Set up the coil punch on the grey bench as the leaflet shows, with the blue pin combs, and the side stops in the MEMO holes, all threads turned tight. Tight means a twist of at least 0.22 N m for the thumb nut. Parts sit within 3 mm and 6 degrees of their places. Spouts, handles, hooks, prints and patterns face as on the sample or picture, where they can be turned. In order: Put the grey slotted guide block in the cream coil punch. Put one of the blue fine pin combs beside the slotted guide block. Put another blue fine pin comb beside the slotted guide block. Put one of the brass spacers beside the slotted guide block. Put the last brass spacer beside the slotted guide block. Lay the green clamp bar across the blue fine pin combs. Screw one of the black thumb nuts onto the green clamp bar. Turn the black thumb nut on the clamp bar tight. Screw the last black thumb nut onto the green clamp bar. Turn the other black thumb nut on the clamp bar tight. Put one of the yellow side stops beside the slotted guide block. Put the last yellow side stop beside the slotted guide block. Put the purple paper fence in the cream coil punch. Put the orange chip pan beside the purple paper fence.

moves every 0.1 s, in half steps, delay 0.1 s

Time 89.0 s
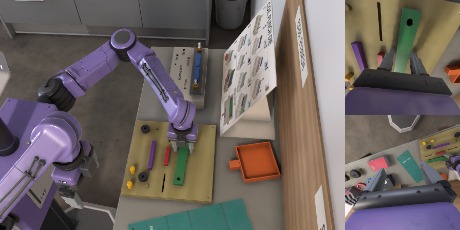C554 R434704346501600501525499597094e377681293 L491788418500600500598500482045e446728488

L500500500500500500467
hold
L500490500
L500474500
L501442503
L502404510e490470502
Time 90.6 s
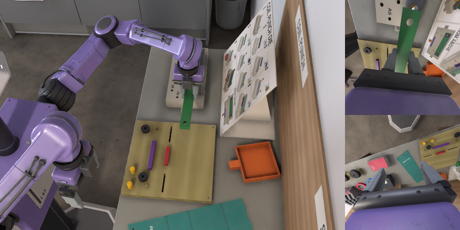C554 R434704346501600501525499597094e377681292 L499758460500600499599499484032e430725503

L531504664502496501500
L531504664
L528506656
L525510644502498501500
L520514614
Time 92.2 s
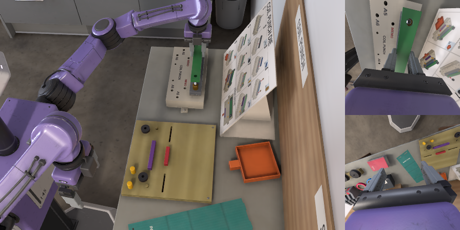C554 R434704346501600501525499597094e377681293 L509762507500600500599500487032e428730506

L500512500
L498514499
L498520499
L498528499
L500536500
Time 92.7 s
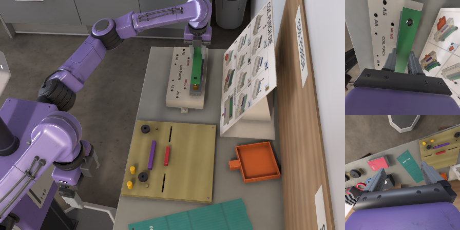C554 R434704346501600501525499597094e377681293 L509766507500600500599500487032e427731507

L500536500
L500528500
L498518499
hold
hold
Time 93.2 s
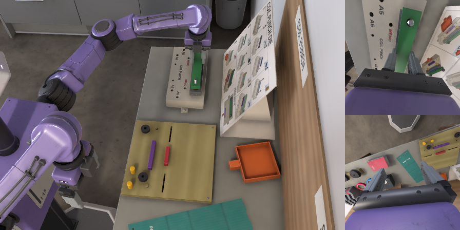C554 R434704346501600501525499597094e377681293 L509771507500600500599500486032e426733508

hold
hold
L500500500500500500500
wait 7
L500500500500500500513
hold
hold
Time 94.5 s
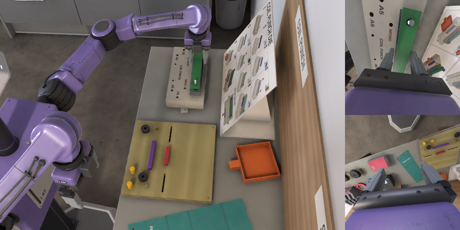C554 R434704346501600501525499597094e377681293 L509771507500600500599500486045e426733508

hold
L498496499
L498484499
L493470492
L476456468500502500500
L453454437500506500500
L429472408500512500500
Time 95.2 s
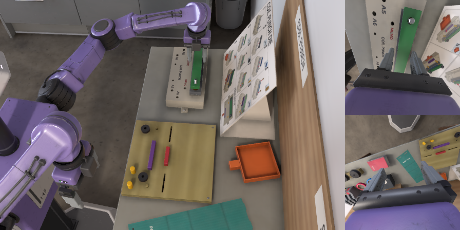C554 R434704346500600501525499597094e377681293 L506766504500600500599500486045e424732509

L414494389499518502500
L405510380499520502500
L403518375499520502500
L403522375499520502500
L401524374499520502500
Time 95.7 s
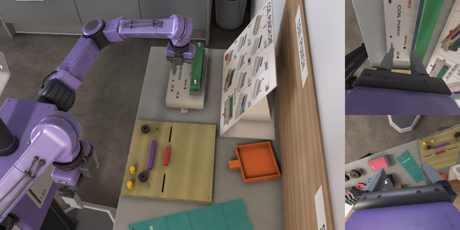C554 R434704346500600501525499597094e377681293 L489766481501600501596499474045e415737514

L401522374498520504500
L401522374499520502500
L401524374499522502500
L404528377499522502500
L417536392498518504500
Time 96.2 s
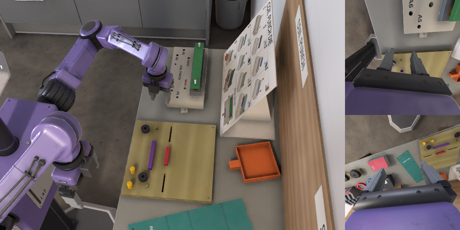C554 R434704346500600501525499597094e377681293 L468770454501600501591500459045e415737514

L431542413
L454540444
L474534467497502501500
L489524486
L495516496
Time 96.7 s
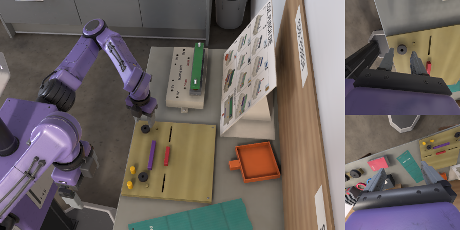C554 R434704346501600501525499597094e377681293 L457778440500600500589500454045e417736513

hold
hold
hold
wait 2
L500510500
L500520500
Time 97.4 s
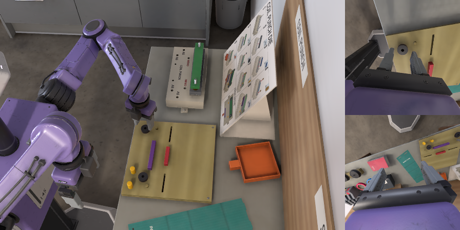C554 R434704346501600501525499597094e377681293 L457779440500600500589500454045e417736513

L500532500
L500536500
L500534500
L500528500
L500520500
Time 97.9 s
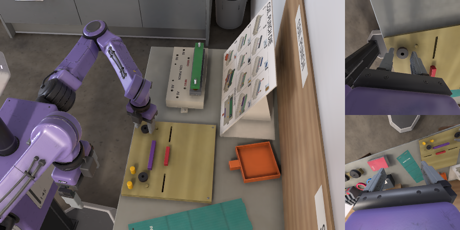C554 R434704346501600501525499597094e377681293 L457786440500600500589500454045e417738513

L500512500
hold
hold
hold
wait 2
L500500500500500500460
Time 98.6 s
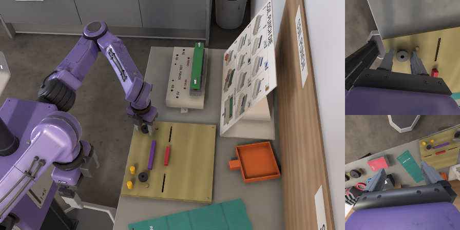C554 R434704346501600501525499597094e377681293 L457788440500600500589500454045e417738513

L500500500500500500460
L500500500500500500468
hold
L500492500
L500478500
L511452510
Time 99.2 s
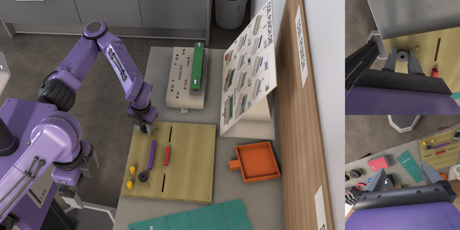C554 R434704346501600501525499597094e377681293 L457787440500600500589500454032e417738513

L527424522
L541418531500476500500
L542436532500436500500
L541458531502396501500
L539472530502372501500
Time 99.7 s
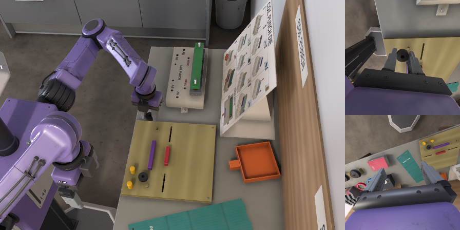C554 R434704346501600501525499597094e377681293 L464773445500600500598500482032e417735513

L543476535502362501500
L551478541501358498500e505500498
L559478547501358498500
L564478551500358500500
L568478553500358500500
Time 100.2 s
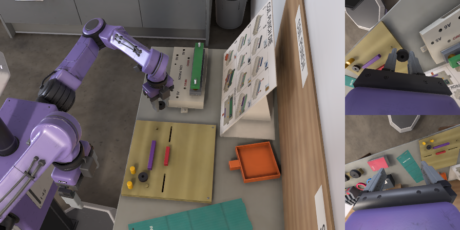C554 R434704346501600501525499597094e377681293 L475768454500600500567500574032e418734512

L568476553500358500500
L568476553502358501500
L568476553503358499500
L564478551503358499500
L559480547501358498500e519476485
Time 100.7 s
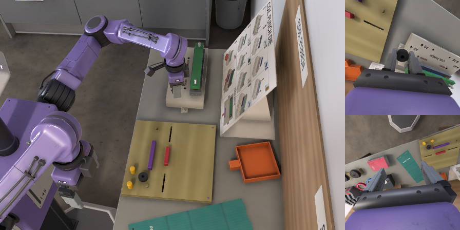C554 R434704346501600501525499597094e377681293 L490764465499600500469500595032e421729510

L551482541501358498500e516478486
L541486534501358498500e513478486
L539488530501374498500e513478486
L542490532501404498500
L542494532500440500500
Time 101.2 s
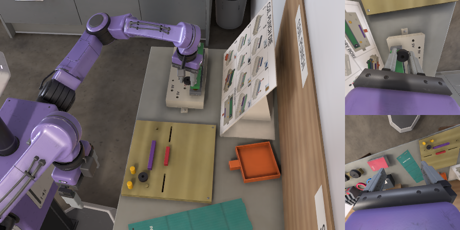C554 R434704346501600501525499597094e377681293 L499761473500600500405500530032e425724506

L535500528
L524506519
L513506511501498498500
L505506504
hold
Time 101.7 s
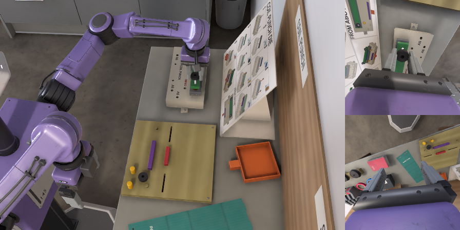C554 R434704346501600501525499597094e377681292 L504761477500600500402500518032e427722505

hold
hold
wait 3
L500504500
L500508500
L500512500
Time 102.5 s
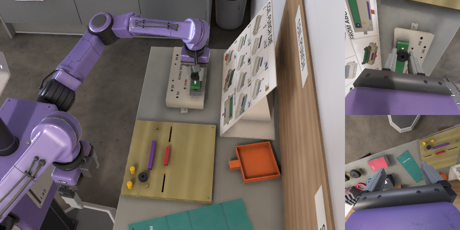C554 R434704346501600501525499597094e377681292 L504762477500600500402500518032e427723505

L500514500
L500514500
L498514499
L498512499
L500512500
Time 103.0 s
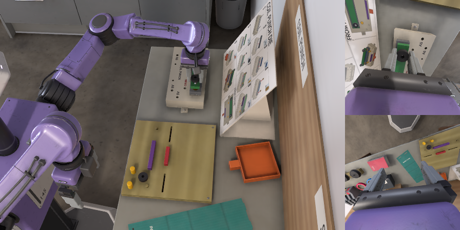C554 R434704346501600501525499597094e377681292 L504765477500600500402500518032e427724505

L500510500
L500508500
hold
hold
hold
L498500499500548500500
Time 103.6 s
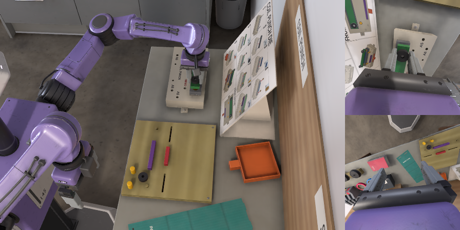C554 R434704346501600501525499597094e377681292 L505766477500600500402500518032e427724505

L498500499500596500500
L498500499499634502500e504516502
L498500499500644500500
L498500499500648500500
L500500500500648500500
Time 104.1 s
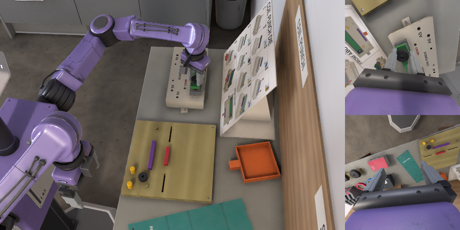C554 R434704346501600501525499597094e377681292 L505766477500600500440500580032e427727506

L500500500500650500500
L498500499500650500500e504518502
L498500499500650500500
L498500499500648500500
L498500499500648500500
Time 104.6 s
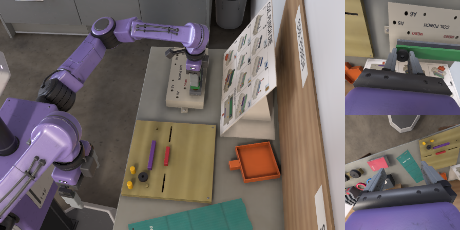C554 R434704346501600501525499597094e377681292 L505766477500600500544500590032e428729506

L498500499500648500500
L498500499500650500500
L498500499500650500500e504514500
L498500499500650500500
L498500499500650500500
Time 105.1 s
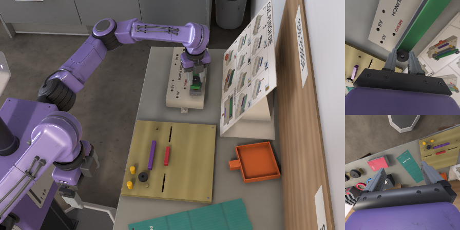C554 R434704346501600501525499597094e377681292 L505766477500600500600500503032e428732506

L498500499500648500500
L498500499500648500500
L498500499500648500500
L498500499500650500500e502516501
L498500499500650500500
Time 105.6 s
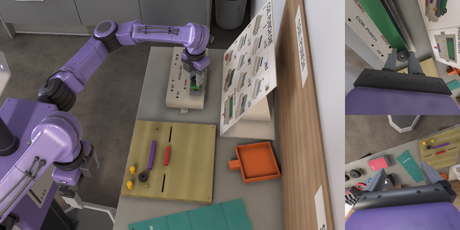C554 R434704346501600501525499597094e377681292 L505766477500600500549500413032e429733506

L498500499500650500500
L498500499500650500500
L498500499500642500500
L498500499500600500500
L498500499500554500500
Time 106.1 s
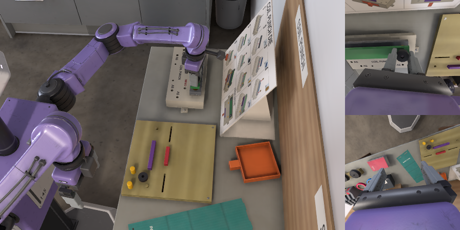C554 R434704346501600501525499597094e377681292 L505766477500600500447500415032e429735506

hold
hold
hold
hold
L498500499500500500510
hold
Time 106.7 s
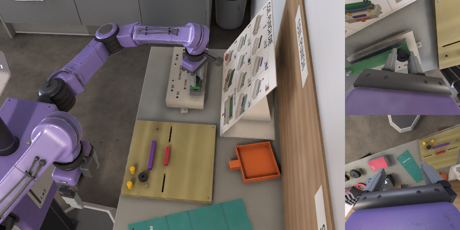C554 R434704346501600501525499597094e377681292 L505766477500600500435500424032e429735506

hold
hold
L500500500500472500500
L500500500500426500500
L500500500500384500500e500498500
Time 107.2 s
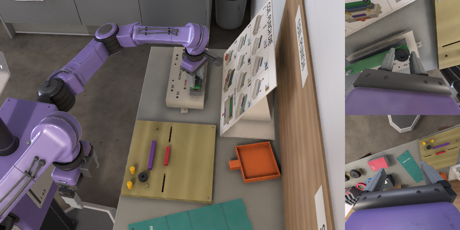C554 R434704346501600501525499597094e377681292 L504767477500600500442500419042e429735506

L500498500500362500500
L500500500500354500500
L500500500500352500500
L500500500500350500500
L500498500500350500500
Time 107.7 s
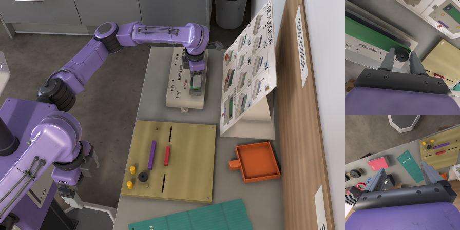C554 R434704346501600501525499597094e377681292 L505767477500600500537500407042e429733506

L500498500500352500500
L498500499500352500500e497496501
L498500499500352500500
L500500500500350500500
L500498500500350500500
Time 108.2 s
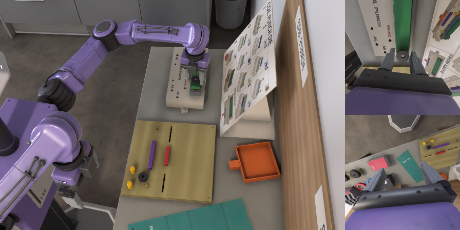C554 R434704346501600501525499597094e377681293 L504767477500600500599500490042e428732506

L500498500500350500500
L500500500500352500500
L500500500500352500500e498490499
L500500500499352502500
L500500500499350502500
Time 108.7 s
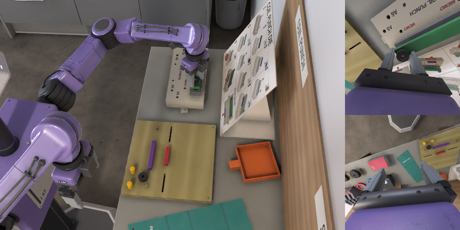C554 R434704346501600501525499597094e377681293 L505767477500600500555500584042e428729506

L500500500500350500500e498492499
L500500500500350500500
L498500499500352500500
L498498499500352500500
L498498499500352500500e498488499
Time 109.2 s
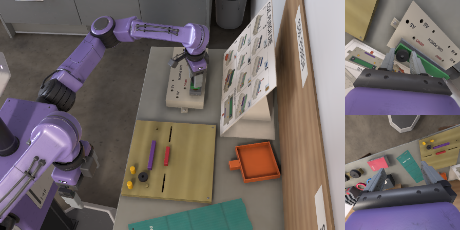C554 R434704346501600501525499597094e377681293 L505767477500600500451500587042e427726506

L500498500500350500500
L500500500500376500500
L500500500500424500500
L500500500500466500500
hold
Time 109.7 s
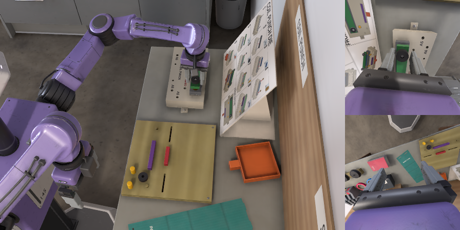C554 R434704346501600501525499597094e377681292 L504767477500600500402500519042e427724505

hold
hold
L500500500500502500460
L500500500500502500460
L500500500500500500467
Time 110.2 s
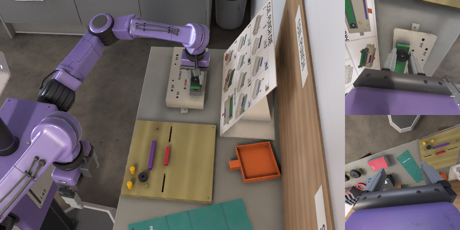C554 R434704346501600501525499597094e377681292 L505767477500600500402500518031e427724505

hold
L498500499500508500500
L498500499500548500500
L498500499500596500500e504514502
L498500499500630500500
L498500499500644500500
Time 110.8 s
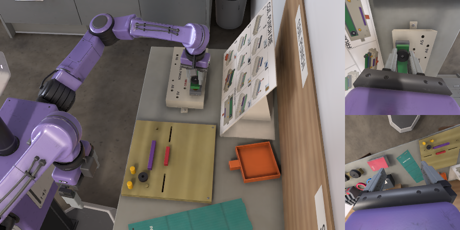C554 R434704346501600501525499597094e377681293 L505767477500600500413500548030e427726506

L498500499500648500500
L498500499500648500500e504516502
L498500499500648500500
L498500499500648500500
L498500499500650500500
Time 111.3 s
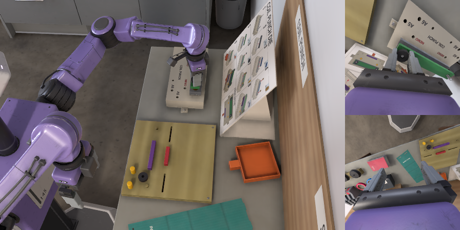C554 R434704346501600501525499597094e377681293 L505767477500600500501500600030e427728506

L498500499500650500500
L498500499500650500500e504516502
L498500499500648500500
L498500499500648500500
L498500499500648500500
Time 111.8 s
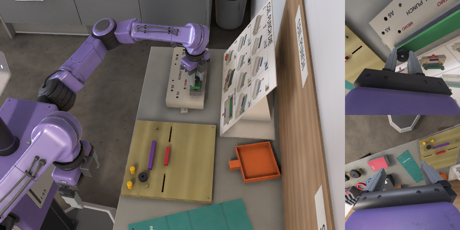C554 R434704346500600501525499597094e377681292 L505767477500600500589500545030e428731506

L498500499500650500500
L498500499499650502500
L498500499500650500500e504516500
L498500499500650500500
L498500499500650500500
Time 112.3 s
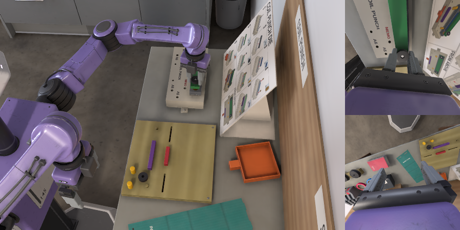C554 R434704346501600501525499597094e377681292 L505767477500600500581500442030e429733506

L498500499500648500500
L498500499500648500500
L498500499500648500500
L498500499500650500500
L498500499500642500500e508514497
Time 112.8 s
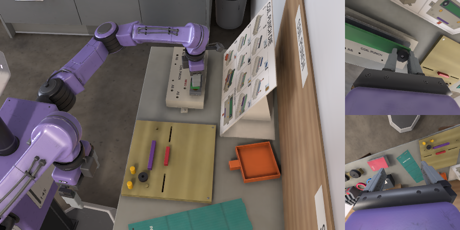C554 R434704346501600501525499597094e377681292 L505767477500600500486500401030e429735506

L498500499500602500500
hold
hold
hold
hold
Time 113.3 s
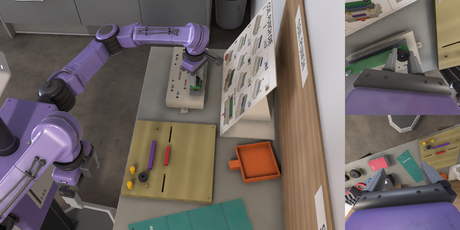C554 R434704346501600501525499597094e377681293 L505767477500600500436500423030e429736506

hold
L498500499500500500511
hold
hold
hold
L500500500500474500500
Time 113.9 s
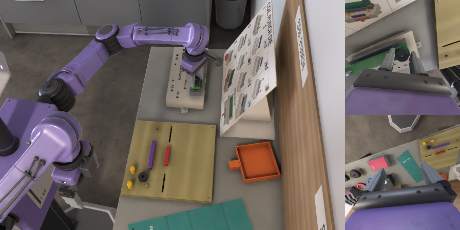C554 R434704346501600501525499597094e377681293 L504767477500600500435500424041e429736506

L500500500500428500500
L500500500500384500500
L500498500500360500500
L500498500500354500500
L500498500500352500500
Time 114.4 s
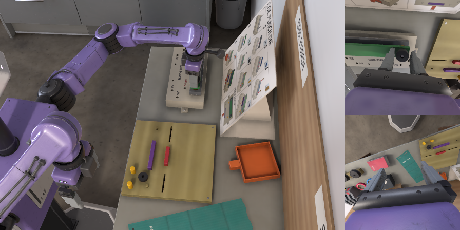C554 R434704346501600501525499597094e377681293 L504767477500600500495500400041e429734506

L500500500500352500500
L500500500500350500500e500494500
L500500500500350500500
L500500500500350500500
L500500500500352500500
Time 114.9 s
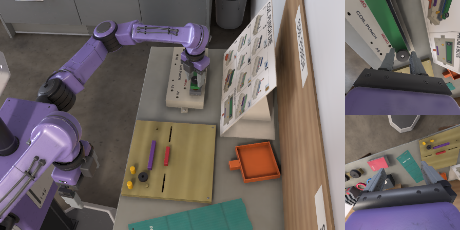C554 R434704346501600501525499597094e377681292 L505767477500600500586500449041e428732506

L498500499499352502500
L498498499499352502500e501492498
L500498500500350500500
L500500500500350500500
L500500500500350500500
